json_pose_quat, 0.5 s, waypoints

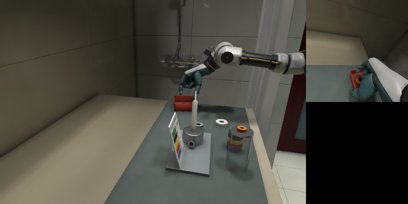R 554 -549 95, 27 27 -92, 73 -69 1, 32, tips 15 15 124, 15 79 125, 6 44 73, -10 40 64, -22 40 57. Base. Camera 718 346 410, -2 -93 -37, -100 2 -1
{"arm": {"position": [0.554, -0.549, 0.095], "rotation": [0.075, -0.900, -0.390, -0.180], "gripper": 0.032, "thumb": [0.015, 0.015, 0.124], "index": [0.015, 0.079, 0.125], "middle": [0.006, 0.044, 0.073], "ring": [-0.010, 0.040, 0.064], "little": [-0.022, 0.040, 0.057]}, "base": [0.000, 0.000, 0.000]}

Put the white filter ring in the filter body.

{"arm": {"position": [0.426, -0.443, 0.058], "rotation": [0.105, -0.862, -0.455, -0.196], "gripper": 0.031, "ring": [-0.010, 0.040, 0.066], "little": [-0.021, 0.039, 0.059]}}
